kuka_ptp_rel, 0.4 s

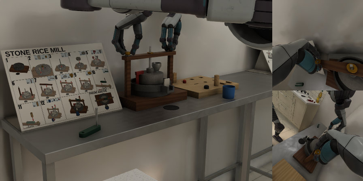R joints 107 42 -70 87 113 -83 -60, 738 -129 237, 0 0 -100, -25 97 0, 19, tips 21 38 153, 33 76 154, 9 78 154. L joints 122 38 -92 112 58 -102 106, 736 120 240, 0 2 -100, -81 -59 -1, 18, tips 23 -38 153, 33 -77 154, 9 -77 154. Torso joints 432. Base. Camera -373 957 419, 76 -60 -25, -62 -78 0

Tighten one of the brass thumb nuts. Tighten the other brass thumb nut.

R: PTP_REL {A1 -0.20, A2 3.98, A3 -0.43, A4 6.35, A5 -5.99, A6 9.54, A7 16.82}
R: GRIP(3.4)
R: SET_thumb({thumb_x 1.7, thumb_y 7.0, thumb_z -3.9})
R: SET_index({index_x -0.3, index_y -3.6, index_z -2.0})
R: SET_middle({middle_x -0.4, middle_y -2.9, middle_z -2.0})
L: PTP_REL {A1 0.18, A2 4.33, A3 0.15, A4 2.71, A5 -1.42, A6 10.90, A7 -14.83}
L: GRIP(2.7)
L: SET_thumb({thumb_x 0.2, thumb_y -6.3, thumb_z -3.9})
L: SET_index({index_x -0.5, index_y 4.3, index_z -1.9})
L: SET_middle({middle_x 0.4, middle_y 3.4, middle_z -2.0})
SET_torso({t1 -1.2})
